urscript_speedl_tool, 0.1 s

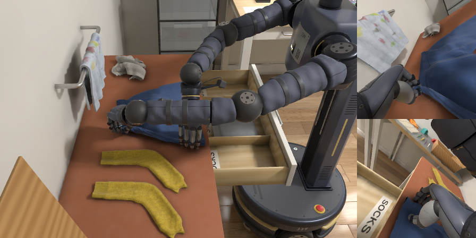R 57 781 845, 0 100 -2, 1 -2 -100, 40, tips 15 19 125, 21 74 126, 4 74 125, -13 75 122, -28 77 109. L -185 776 898, -11 98 17, 55 20 -81, 0, tips 15 -38 123, 21 -50 125, 4 -47 125, -13 -47 122, -28 -49 110. Base. Camera 1550, 0 63 77, 100 0 0

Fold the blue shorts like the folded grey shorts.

speedl(in_tool([0.000, 0.003, 0.010, 0.00, 0.00, 0.00]), a=5) # right
rq_move(149) # right
set_thumb([0.000, 0.000, 0.000]) # right
set_index([0.000, 0.000, 0.000]) # right
set_middle([0.000, 0.000, 0.000]) # right
set_ring([0.000, 0.000, 0.000]) # right
set_little([0.000, 0.000, 0.000]) # right
speedl(in_tool([0.000, 0.000, 0.000, 0.00, 0.00, 0.00]), a=5) # left
rq_move(255) # left
set_thumb([0.000, 0.000, 0.000]) # left
set_index([0.000, 0.000, 0.000]) # left
set_middle([0.000, 0.000, 0.000]) # left
set_ring([0.000, 0.000, 0.000]) # left
set_little([0.000, 0.000, 0.000]) # left
set_base([0.000, 0.000, 0.00])
